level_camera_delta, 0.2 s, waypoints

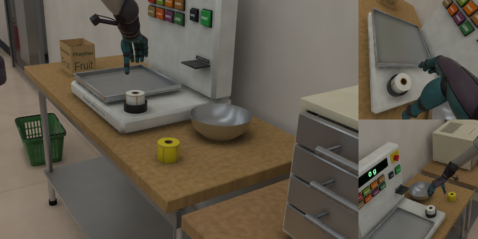R -153 374 1397, 1 100 8, 10 -8 99, 96, tips 15 -12 123, 21 106 124, 4 106 125, -13 107 122, -28 104 102. Camera 1474, 1 38 93, 100 -2 0

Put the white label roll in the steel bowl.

R504553543503497499500
